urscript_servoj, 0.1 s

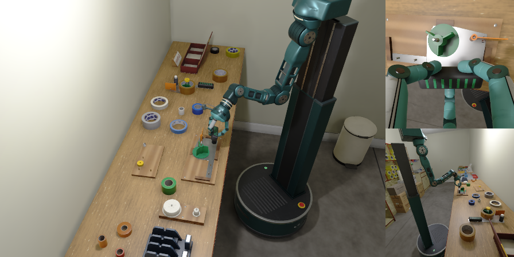R joints 10 4 111 24 -64 143, 523 -32 131, 32 -3 -95, -87 -41 -28, 36, tips 0 -24 150, 21 12 150, -27 16 152. Torso joints 811. Base. Camera 1255 1050 1290, -37 -66 -66, -87 49 1
servoj([0.1712, 0.0770, 1.9409, 0.4253, -1.1101, 2.4878])
rq_move(192)
set_thumb([0.000, -0.024, 0.150])
set_index([0.021, 0.012, 0.150])
set_middle([-0.027, 0.016, 0.152])
set_torso([0.811])
set_base([0.000, 0.000, 0.0000])

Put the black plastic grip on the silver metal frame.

servoj([0.0256, 0.2576, 1.7271, 0.3078, -1.1433, 2.6707])
rq_move(217)
set_thumb([0.000, -0.018, 0.148])
set_index([0.011, 0.007, 0.147])
set_middle([-0.011, 0.006, 0.146])
